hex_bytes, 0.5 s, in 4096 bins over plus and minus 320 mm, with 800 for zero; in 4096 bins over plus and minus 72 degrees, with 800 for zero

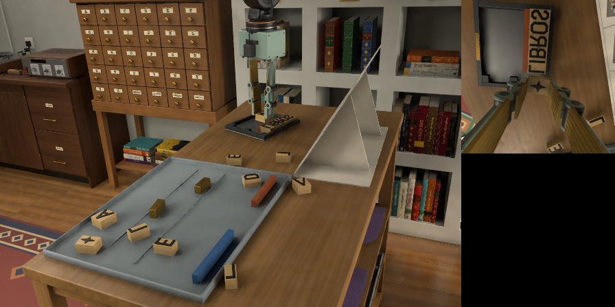R 74 437 1312, -2 100 -2, 67 0 -75, 41. Camera 533, -2 41 91, 100 6 0

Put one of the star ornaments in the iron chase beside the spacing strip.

A9369083A8057F9796CA4
